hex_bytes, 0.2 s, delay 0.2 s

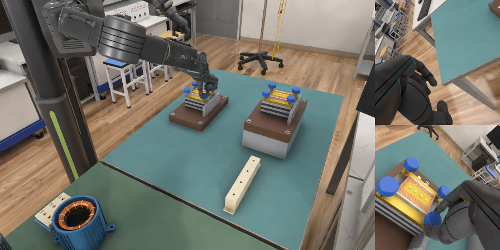R 49 508 902, -1 100 1, 56 0 83, 10, tips 14 24 105, 12 57 106, 6 37 59, -8 34 54, -18 32 49. L -46 436 1365, 0 100 0, -96 0 28, 16, tips 14 -20 90, 14 -59 92, 5 -36 62, -8 -34 55, -18 -33 50. Base. Camera 617, -2 58 81, 100 3 0

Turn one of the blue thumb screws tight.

800800800800800800D6E77C82F80088D7E1801800800800800800800800800800800800800800800800CF2800800800800800800800800800800800800800800800800800800
